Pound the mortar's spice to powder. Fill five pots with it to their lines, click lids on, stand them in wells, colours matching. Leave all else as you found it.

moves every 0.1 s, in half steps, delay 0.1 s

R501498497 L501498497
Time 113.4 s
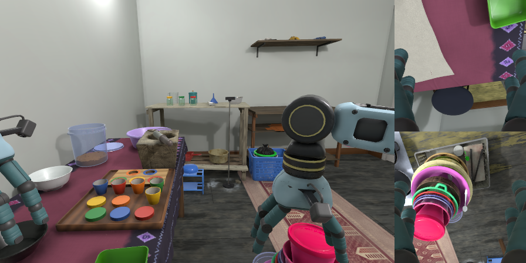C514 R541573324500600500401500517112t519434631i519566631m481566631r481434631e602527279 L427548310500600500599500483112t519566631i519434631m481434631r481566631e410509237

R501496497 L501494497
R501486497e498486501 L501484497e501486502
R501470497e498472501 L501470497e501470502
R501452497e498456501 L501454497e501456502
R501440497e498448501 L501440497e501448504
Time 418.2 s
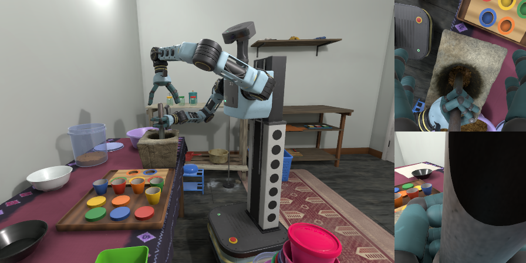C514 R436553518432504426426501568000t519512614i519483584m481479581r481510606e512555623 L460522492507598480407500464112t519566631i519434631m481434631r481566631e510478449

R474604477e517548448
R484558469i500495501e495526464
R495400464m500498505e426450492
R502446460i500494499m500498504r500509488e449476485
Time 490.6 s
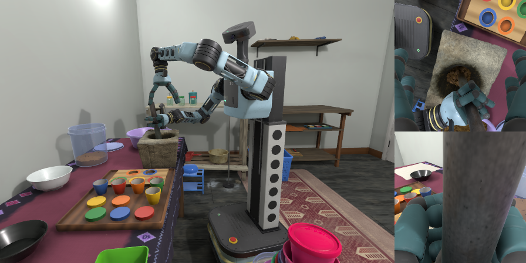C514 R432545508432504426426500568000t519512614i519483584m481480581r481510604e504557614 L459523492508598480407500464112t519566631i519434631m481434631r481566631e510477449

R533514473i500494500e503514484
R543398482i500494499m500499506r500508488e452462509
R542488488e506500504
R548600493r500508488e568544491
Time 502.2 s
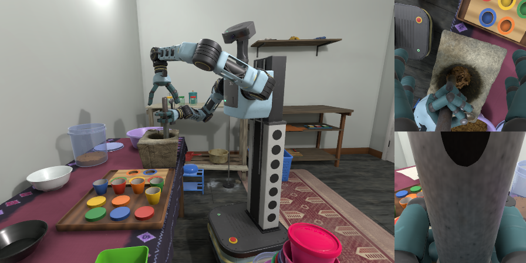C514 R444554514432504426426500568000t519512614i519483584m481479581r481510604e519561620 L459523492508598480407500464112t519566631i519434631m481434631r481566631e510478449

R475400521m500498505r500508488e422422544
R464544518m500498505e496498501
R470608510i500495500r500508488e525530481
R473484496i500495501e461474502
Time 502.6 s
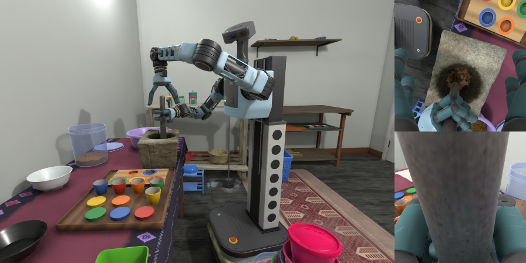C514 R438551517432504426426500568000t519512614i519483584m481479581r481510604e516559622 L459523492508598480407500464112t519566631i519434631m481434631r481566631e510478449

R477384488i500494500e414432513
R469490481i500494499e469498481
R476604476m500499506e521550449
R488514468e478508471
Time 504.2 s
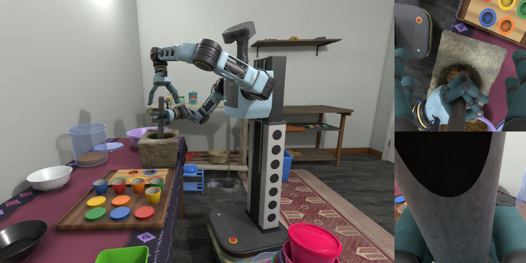C514 R441549504432505427427500568000t519512614i519483584m481480580r481510603e512563613 L459523492508598481407500464112t519566631i519434631m481434631r481566631e510478449

R529392533i500496501e454440553
R517476539e501474544
R514604537m500496503e571522519
R505534536e522488535
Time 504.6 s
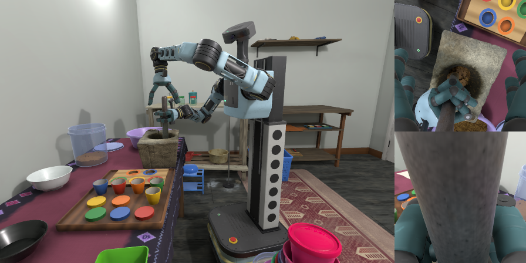C514 R445548509432504427427500568000t519512614i519483584m481480580r481510603e515561618 L459523492508598481407500464112t519566631i519434631m481434631r481566631e510478449

R498388534e437422554
R483452537r500508488e464450543
R479598532e548524499
R478578524m500497504e532516502
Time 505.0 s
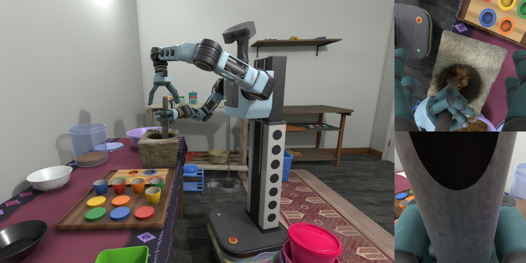C514 R443547515432504427427500568000t519512614i519483584m481479580r481510604e515558623 L459523492508598480407500464112t519566631i519434631m481434631r481566631e510478449

R476408512e438438524
R471410507i500494500m500498504e424434526
R463560502i500494499m500498505e498514482
R471602495e514532472
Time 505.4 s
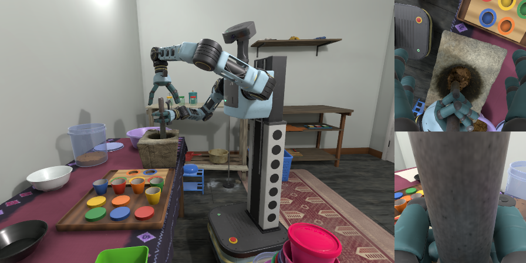C514 R438545517432504427427500568000t519512614i519483584m481479580r481510604e511555623 L459523492508598480407500464112t519566631i519434631m481434631r481566631e510478449

R477458482m500499506e448468494
R488330481e397412514
R495328485m500500507e406414515
R508402491508498498500e447444511
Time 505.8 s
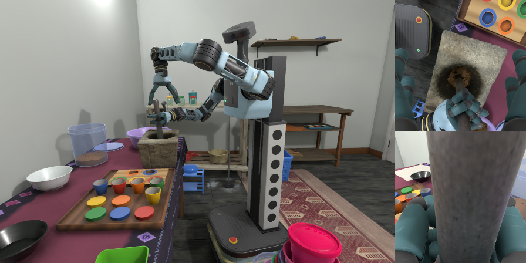C514 R432540514432504427427501568000t519512614i519483584m481480581r481510603e503550622 L459523492508598480407500464112t519566631i519434631m481434631r481566631e510477449

R510462497i500494500m500499506r500508488e477474507
Ri500495501e489488504
Ri500496501e489488504
R504494499m500498505e491488505
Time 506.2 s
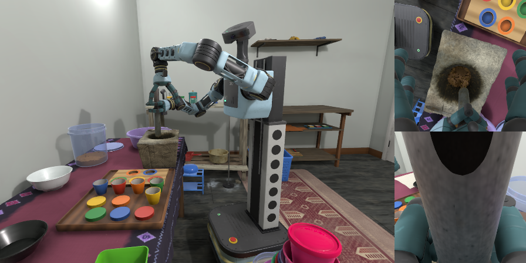C514 R433533514432504426426500568000t519512614i519483584m481480580r481510603e502549622 L460523492507598480407500464112t519566631i519434631m481434631r481566631e510478449

Rr500508488e491488505
Rm500498504e491488505
Re490488503
R503508497m500497504e496496501
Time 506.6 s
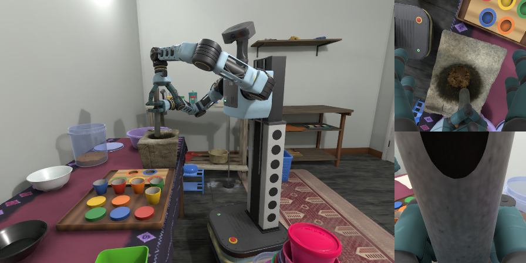C514 R433533514432504426426500568000t519512614i519483584m481480580r481510603e502548622 L460523492508598480407500464112t519566631i519434631m481434631r481566631e510477449

R492620488503500497500e540556474
R486728475m500497503e584610435
R495620466e530560455
R511432461e445468486
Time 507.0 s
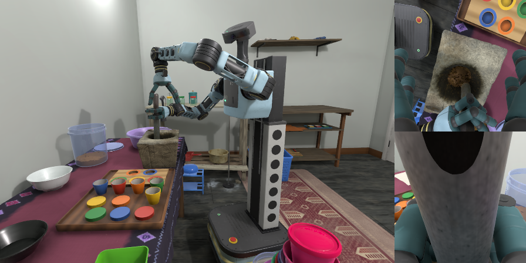C514 R431553512432504426426501568000t519512614i519483584m481480580r481510603e510561615 L460523492507598480407500464112t519566631i519434631m481434631r481566631e510478449

R519448460i500494499m500497503e458478488
R523590461e533544454
R532564469e523532474
R539408477i500494500e454466500
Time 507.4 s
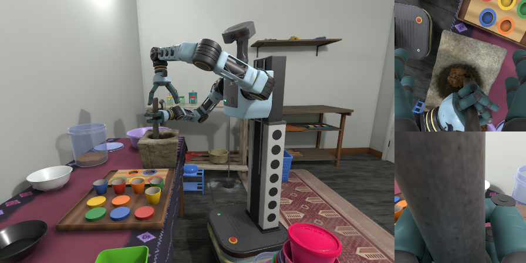C514 R433555505432504426426500568000t519512614i519483584m481480580r481510603e510562611 L460523492507598480407500464112t519566631i519434631m481434631r481566631e510478449

R543444484i500494499r500508488e478482509
R544586488e562542482
R546560500i500494500e544526505
R546402512i500495501e466460530
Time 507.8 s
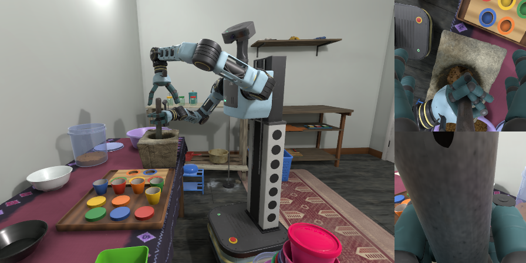C514 R438555503432504426426500568000t519512614i519483584m481480580r481510603e512564610 L459523492508598480407500464112t519566631i519434631m481434631r481566631e510478449

R541442523i500494499e486472540
R538586526i500494500e570526515
R529560533i500495501e544506532
R519402538i500496501e456438552
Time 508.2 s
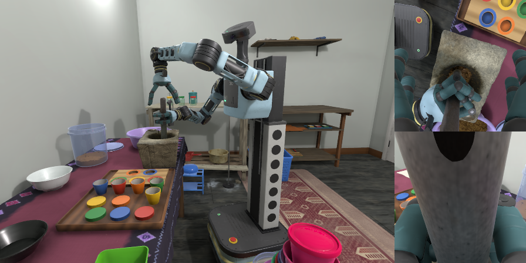C514 R444555506432504426426500568000t519512614i519483584m481480580r481510603e517564615 L460523492508598481407500464112t519566631i519434631m481434631r481566631e510478449

R505438542e471450553
R500586540e555514516
R496582535e541506523
R488416529e445430543
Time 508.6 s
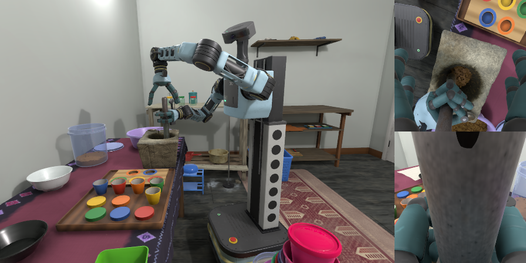C514 R444554512433504426426501568000t519512614i519483584m481480580r481510603e519562620 L459523492508598481407500464112t519566631i519434631m481434631r481566631e510478449

R479408528m500497503r500508488e431426545
R470552524e509504503
R474614517e541538483
R474482504e471480501
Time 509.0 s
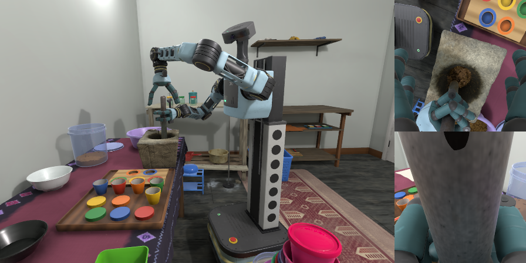C514 R440552516433504426426501567000t519512614i519483584m481480580r481510603e517559622 L459523492508598480407500464112t519566631i519434631m481434631r481566631e510478449

R475380495i500494500e412424520
R463492489i500494499m500497504e463486489
R469606483m500498504e516540457
R479522475i500494500m500498505e477504476
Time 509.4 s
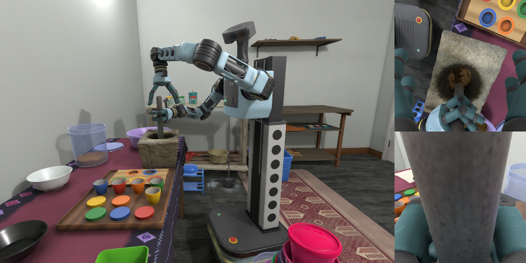C514 R434549516432504426426501568000t519512614i519483584m481479580r481510604e511558620 L459523492508598480407500464112t519566631i519434631m481434631r481566631e510478449

R494390468e419440497
R494472462i500494499e458486480
R500598460e523548446
R511528461m500499506e494518468
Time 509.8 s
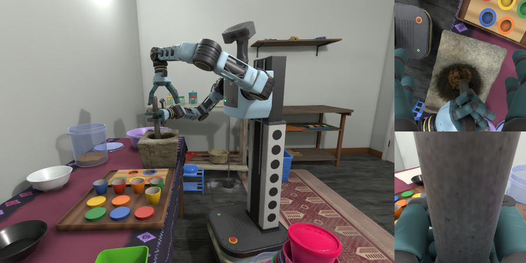C514 R431548510432504426426500568000t519512614i519483584m481479580r481510604e507558616 L459523492507598480407500464112t519566631i519434631m481434631r481566631e510477449

R524398465e441458494
R531468465r500508488e481494487
R538598469m500499506r500508488e550552465
R540530481i500494500e518520490
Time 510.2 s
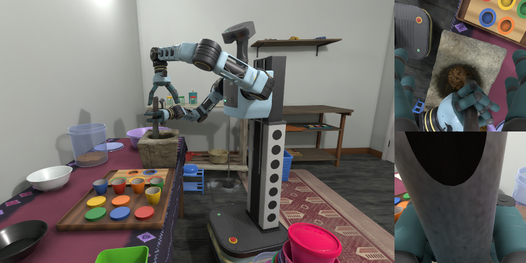C514 R434548505432504426426500568000t519512614i519483584m481480580r481510603e507560612 L459523492508598480407500464112t519566631i519434631m481434631r481566631e510477449

R546396492m500498505e457460516
R544470500i500494499e499490517
R545596504m500498504e571540500
R541530516i500495501m500497504e528508522
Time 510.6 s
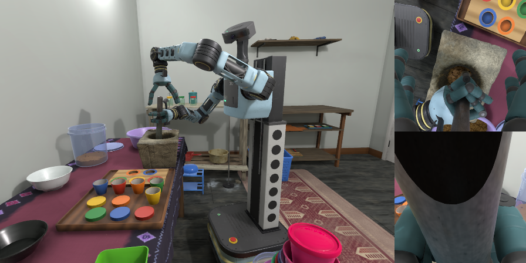C514 R440548503432505427426500568000t519512614i519483584m481480580r481511603e510562612 L459523492508598481407500464112t519566631i519434631m481434631r481566631e510478449

R538392526e456444546
R527464533i500496501m500497503e496472545
R524602534e573526518
R514550536e536498533
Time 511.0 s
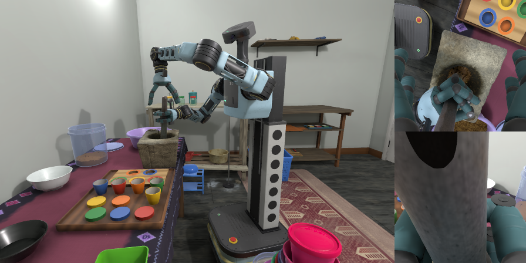C514 R445548507432505426426500568000t519512614i519483584m481480580r481511603e514561617 L459523492508598481407500464112t519566631i519434631m481434631r481566631e510478449

R505394536m500496503e446424553
R491438538e463444550
R486590536e551520507
R486594530e539518511
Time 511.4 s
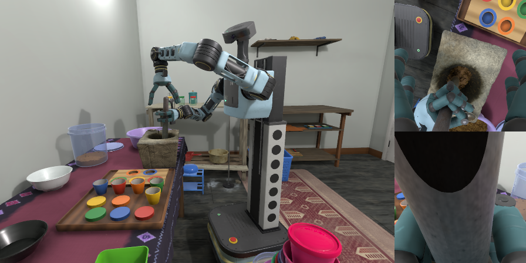C514 R444546513432504426426500568000t519512614i519483584m481480580r481510603e514557623 L459523492508598481407500464112t519566631i519434631m481434631r481566631e510478449

R481432521e449438531
R482328514m500497503r500508488e391382546
R487334511e403390538
R504406505i500494500e444428522
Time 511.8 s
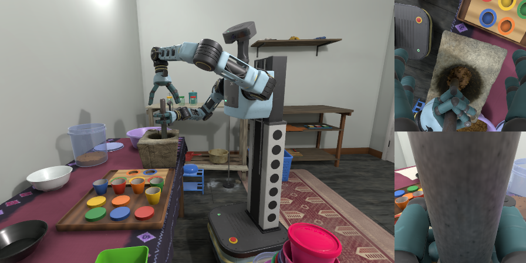C514 R440540516432504426426501568000t519512614i519483584m481479580r481510603e506548627 L459523492508598480407500464112t519566631i519434631m481434631r481566631e510478449

R511462501506500498500i500495501m500498504e478470509
Ri500496501e487484504
Rm500498505e490488501
Re490488503
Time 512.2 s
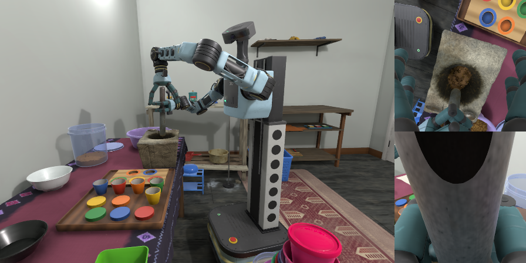C514 R440533517432504426426500568000t519512614i519483584m481479580r481510603e504545628 L460522492507598480407500464112t519566631i519434631m481434631r481566631e510478449

R502496499e490488503
R502510499e496496501
R487618500503500497500m500499506e543556482
R475728500e598618445
